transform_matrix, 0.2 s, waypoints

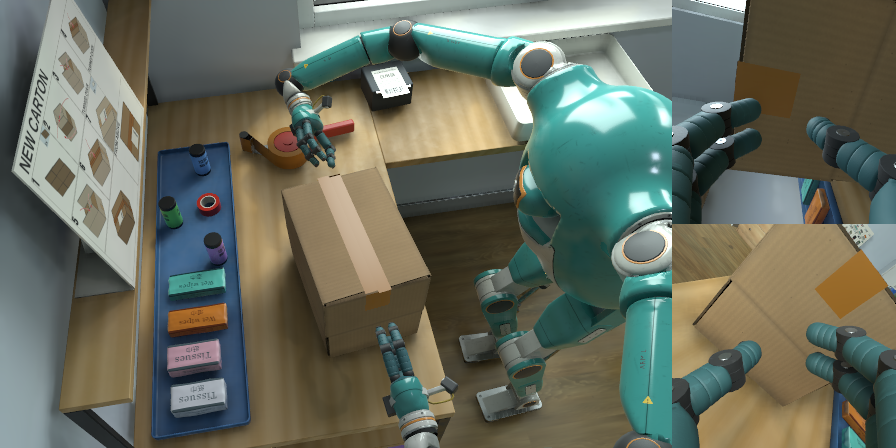R 534 -262 155, -20 96 -19, 61 28 74, 30, tips 0 -24 145, 12 23 147, -12 23 147. L 495 214 189, 6 -100 -6, -16 4 -99, 30, tips 0 24 145, 12 -23 147, -12 -23 147. Base. Camera 647 628 1144, -9 -58 -81, -98 18 -2
right matrix: -0.763 0.614 -0.202 0.534 -0.031 0.278 0.960 -0.262 0.646 0.738 -0.193 0.155; gripper: 0.030; thumb: 0.000 -0.024 0.145; index: 0.012 0.023 0.147; middle: -0.012 0.023 0.147
left matrix: -0.985 -0.161 0.063 0.495 -0.071 0.045 -0.996 0.214 0.157 -0.986 -0.055 0.189; gripper: 0.030; thumb: 0.000 0.024 0.145; index: 0.012 -0.023 0.147; middle: -0.012 -0.023 0.147
base: 0.000 0.000 0.000

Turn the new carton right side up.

right matrix: -0.652 0.742 -0.156 0.540 -0.130 0.094 0.987 -0.247 0.747 0.664 0.036 0.169; thumb: 0.000 -0.024 0.146
left matrix: -0.913 -0.388 0.125 0.486 -0.122 -0.032 -0.992 0.219 0.389 -0.921 -0.018 0.167; thumb: 0.000 0.025 0.146; middle: -0.012 -0.023 0.146
base: 0.000 0.000 -0.001
